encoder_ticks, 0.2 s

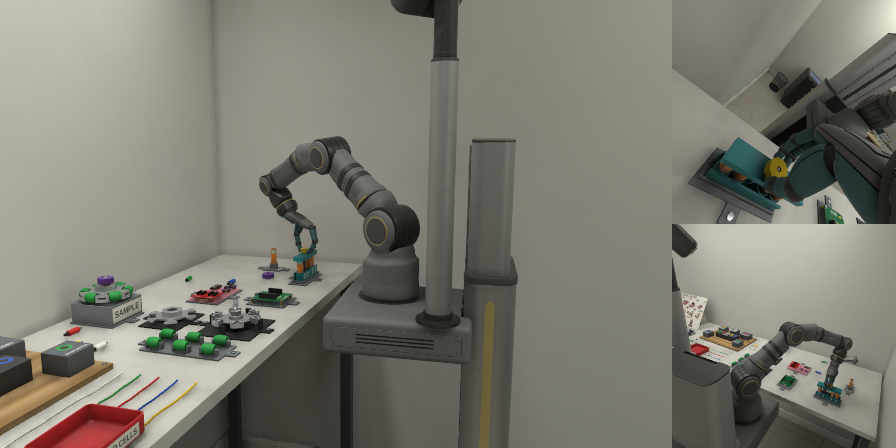R joints 31 45 -10 69 -7 101 157, 356 -287 94, 0 0 -100, -96 29 0, 20, tips 14 22 105, 20 55 105, 5 55 105. Torso joints 493. Base. Camera -125 1271 436, 24 -96 -16, -97 -24 0
2405,2559,1939,2838,1965,3193,3837,20,14,22,105,20,55,105,5,55,105,493,0,0,2048

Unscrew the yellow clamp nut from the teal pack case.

2357,2478,1954,2969,1825,3069,3663,5,14,39,100,19,45,103,5,46,102,493,0,0,2048
